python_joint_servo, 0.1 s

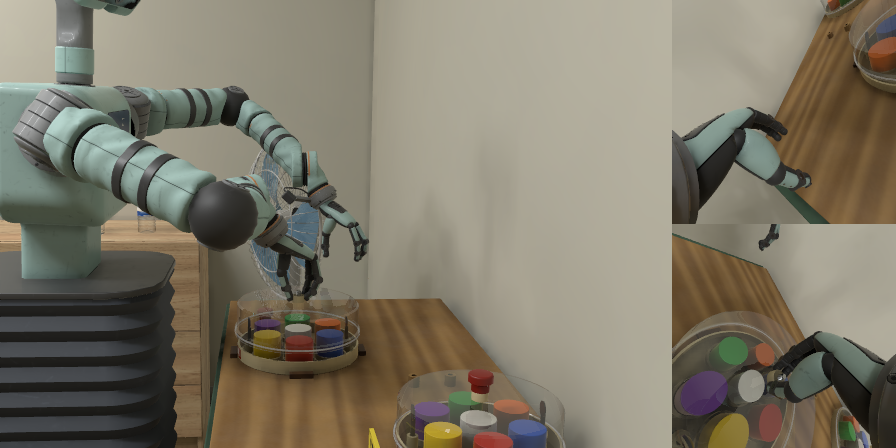R joints 61 45 -74 126 60 -100 106, 402 -72 966, 4 -8 -100, 95 30 1, 14, tips 13 23 105, 18 49 106, 4 50 106. L joints 80 67 -95 107 68 -39 58, 504 194 978, 0 -1 -100, -87 49 0, 60, tips 13 -3 105, 17 -76 106, 3 -76 105. Torso joints 333. Base. Camera 348 -1365 1330, 9 98 -18, 100 -9 2
right.servo_j([1.068, 0.787, -1.295, 2.194, 1.042, -1.737, 1.846])
right.gripper.move(0.014)
right.move_thumb(0.013, 0.023, 0.105)
right.move_index(0.018, 0.049, 0.106)
right.move_middle(0.004, 0.050, 0.106)
left.servo_j([1.401, 1.171, -1.665, 1.869, 1.180, -0.676, 1.014])
left.gripper.move(0.060)
left.move_thumb(0.013, -0.003, 0.105)
left.move_index(0.017, -0.076, 0.106)
left.move_middle(0.003, -0.076, 0.105)
torso.move(0.333)
base.move(0.000, 0.000, 0.000)

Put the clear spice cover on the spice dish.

right.servo_j([1.053, 0.775, -1.308, 2.178, 1.006, -1.733, 1.843])
right.gripper.move(0.000)
right.move_thumb(0.014, 0.040, 0.099)
right.move_index(0.017, 0.039, 0.102)
right.move_middle(0.004, 0.043, 0.103)
left.move_thumb(0.013, -0.004, 0.105)
left.move_middle(0.003, -0.075, 0.105)
